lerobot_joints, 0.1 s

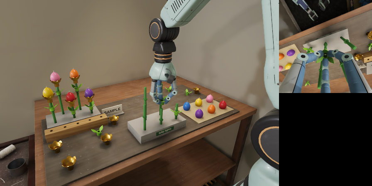R joints 18 0 121 3 50 -37, 336 -109 154, 0 -1 -100, 96 29 0, 11, tips 0 -14 146, 12 6 146, -11 6 145. Torso joints 239. Base. Camera 31 407 452, 57 -71 -41, -79 -62 -2
{"j1.pos": 17.7, "j2.pos": -0.1, "j3.pos": 120.7, "j4.pos": 3.1, "j5.pos": 50.4, "j6.pos": -36.6, "grip.pos": 8, "thumb_x.pos": 0.0, "thumb_y.pos": -14.1, "thumb_z.pos": 145.9, "index_x.pos": 11.9, "index_y.pos": 6.2, "index_z.pos": 145.5, "middle_x.pos": -11.4, "middle_y.pos": 6.2, "middle_z.pos": 145.5, "t1.pos": 239.0, "forward.pos": 0.0, "left.pos": 0.0, "turn_left.pos": 0.0}

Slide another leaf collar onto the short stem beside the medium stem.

{"j1.pos": 17.5, "j2.pos": 1.2, "j3.pos": 122.0, "j4.pos": 3.2, "j5.pos": 47.7, "j6.pos": -36.6, "grip.pos": 0, "thumb_x.pos": 0.0, "thumb_y.pos": -3.3, "thumb_z.pos": 140.6, "index_x.pos": -1.5, "index_y.pos": -2.3, "index_z.pos": 137.5, "middle_x.pos": 2.3, "middle_y.pos": -1.2, "middle_z.pos": 137.5, "t1.pos": 239.0, "forward.pos": 0.0, "left.pos": 0.0, "turn_left.pos": 0.0}
